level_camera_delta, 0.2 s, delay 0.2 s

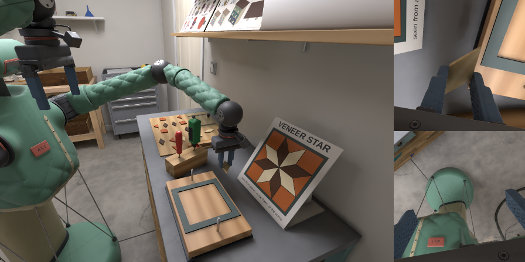R -344 143 470, 0 100 0, -2 0 -100, 110. L 112 449 602, 0 100 0, -94 0 -35, 28. Camera 553, 0 45 89, 100 0 0

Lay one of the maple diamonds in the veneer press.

R500500500500500500500 L432507428500500500473
